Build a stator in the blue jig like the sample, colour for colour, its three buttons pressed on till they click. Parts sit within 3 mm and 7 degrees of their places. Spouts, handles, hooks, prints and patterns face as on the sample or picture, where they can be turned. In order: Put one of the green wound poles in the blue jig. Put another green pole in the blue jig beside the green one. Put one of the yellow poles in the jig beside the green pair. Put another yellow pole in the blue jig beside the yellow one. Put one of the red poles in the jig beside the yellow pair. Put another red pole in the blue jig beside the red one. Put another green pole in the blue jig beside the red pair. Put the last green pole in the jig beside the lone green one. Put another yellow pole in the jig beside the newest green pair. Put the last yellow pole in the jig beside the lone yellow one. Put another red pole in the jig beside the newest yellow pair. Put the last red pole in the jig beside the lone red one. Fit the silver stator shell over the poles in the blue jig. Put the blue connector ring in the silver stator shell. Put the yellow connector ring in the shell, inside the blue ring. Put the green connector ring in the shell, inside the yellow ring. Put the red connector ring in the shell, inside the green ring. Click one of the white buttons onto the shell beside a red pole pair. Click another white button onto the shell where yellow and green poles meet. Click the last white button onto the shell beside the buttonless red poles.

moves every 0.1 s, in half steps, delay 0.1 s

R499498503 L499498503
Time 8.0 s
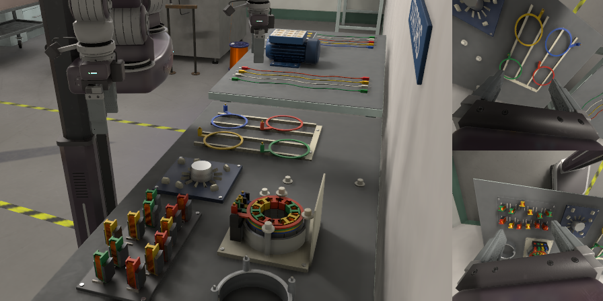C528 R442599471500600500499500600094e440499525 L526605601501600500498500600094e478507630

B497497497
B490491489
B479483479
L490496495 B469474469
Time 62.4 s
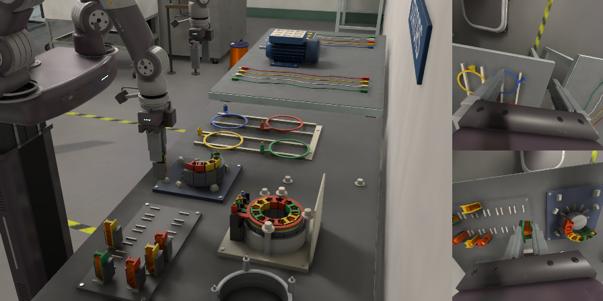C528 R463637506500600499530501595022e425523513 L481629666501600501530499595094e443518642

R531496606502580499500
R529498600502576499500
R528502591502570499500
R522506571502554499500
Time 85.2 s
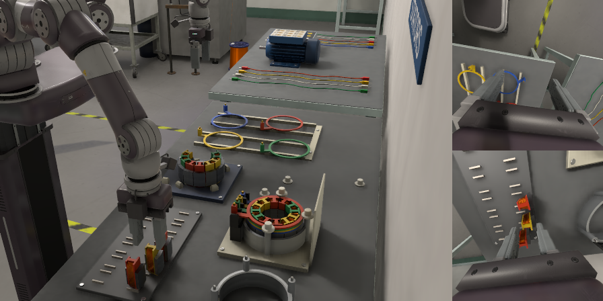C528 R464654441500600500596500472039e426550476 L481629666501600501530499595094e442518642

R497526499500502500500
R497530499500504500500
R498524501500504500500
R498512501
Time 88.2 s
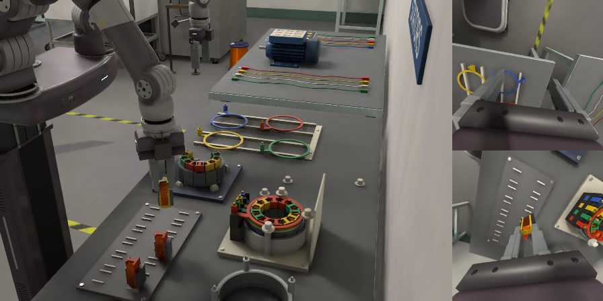C528 R469638473501600499593500535022e426531497 L481629666500600501530499595094e443518642

R515496619501428502500
R515498619500426500500
R514498617502426499500
R514496617503428501500
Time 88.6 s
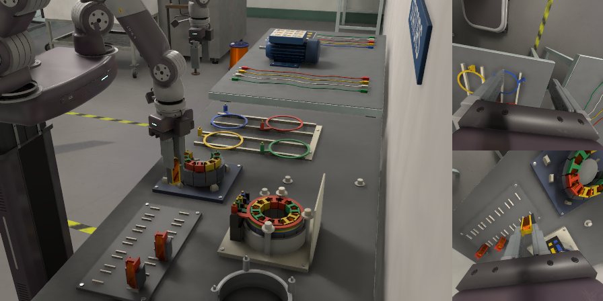C528 R473638498500600499564501577022e429528510 L481629666501600501530499595094e443518642

R514496617503428501500
R516496618502428499500
R516498618502426499500
R514498617502426499500
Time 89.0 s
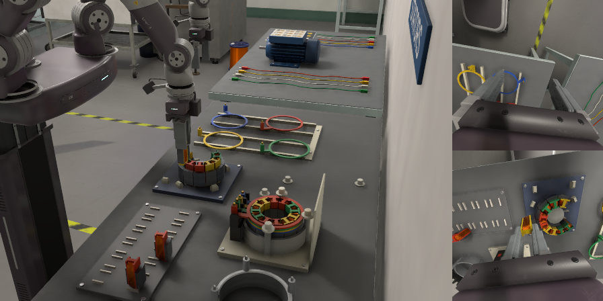C528 R476637522500600500517500598022e431528524 L481629666501600501530499595094e443518642

R513498613503430501500
R512502604503436501500
R509506580502450499500
R506512551502468499500
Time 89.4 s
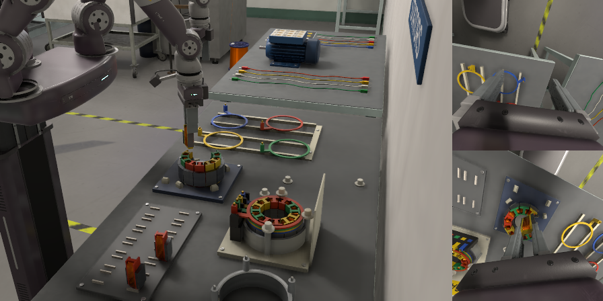C528 R480638546500600500468500595022e432531537 L481629666501600501530499595094e442518642

R502510525502484499500
R498506508
R497500499500498500500
R497498499
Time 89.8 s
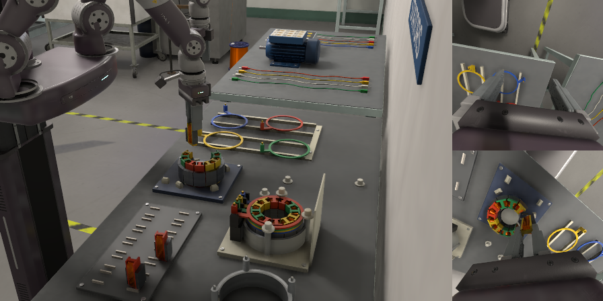C528 R481640553500600501454500589022e434533541 L481629666501600501530499595094e442518642

R497496499
R498504497
R498520494
R497542492
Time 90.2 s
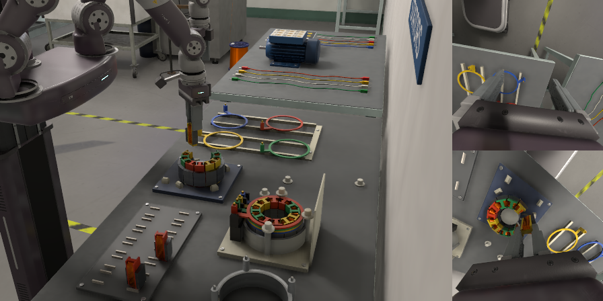C528 R481640553500600500454500589022e434534541 L481629666501600501530499595094e442518642

R499558491
R499560491
R499554491
R497544492
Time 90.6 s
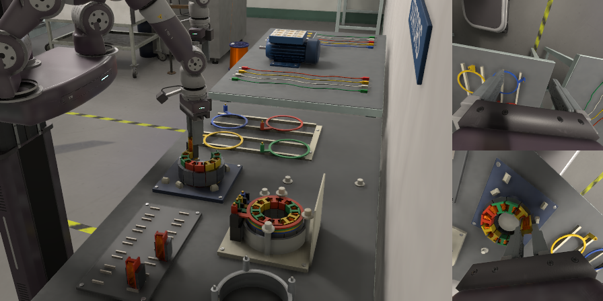C528 R481652551500600500454500589022e438541541 L481629666501600501530499595094e442518642

R500528496
R499514498
hold
hold
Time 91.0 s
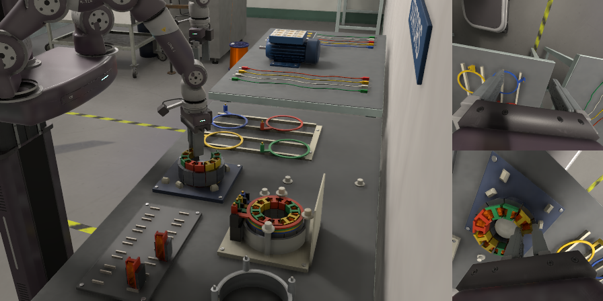C528 R482659550500600500454500589022e441547541 L481629666501600501530499595094e442518642

R497500499500500500517
hold
hold
hold
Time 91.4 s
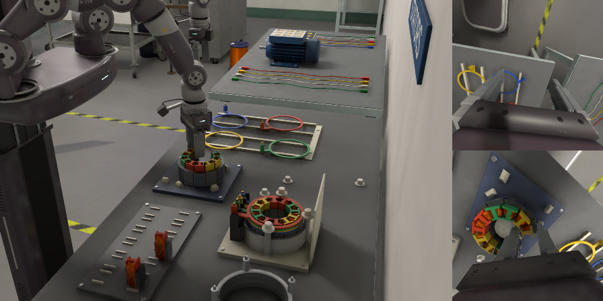C528 R482659550500600500454500589039e441547541 L481629666501600501530499595094e443518642

R498494497
R497480495
R494464487500508500500
R487458454500528500500
